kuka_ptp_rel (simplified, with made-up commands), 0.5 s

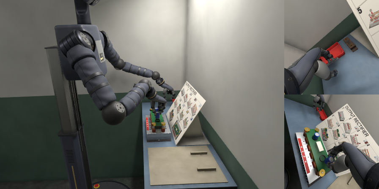R joints 31 28 -67 113 22 -66 31, 422 -1 1004, 0 -1 -100, 75 66 0, 16, tips 15 31 124, 24 62 125, 7 63 125, -10 43 56, -22 41 51. L joints 15 52 -30 77 46 -37 15, 540 448 929, 0 1 -100, -100 -3 0, 32, tips 15 -23 124, 24 -70 125, 6 -70 125, -10 -41 66, -21 -39 59. Torso joints 924. Base. Camera 369 -1039 1475, -3 95 -32, 100 2 -4

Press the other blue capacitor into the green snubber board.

R: PTP_REL {A1 -0.21, A2 -2.36, A3 -0.84, A4 -2.95, A5 -0.80, A6 1.37, A7 -0.57}
R: GRIP(1.4)
L: PTP_REL {A1 0.14, A2 -0.05, A3 -0.08, A4 -0.35, A5 0.33, A6 0.14, A7 -0.35}
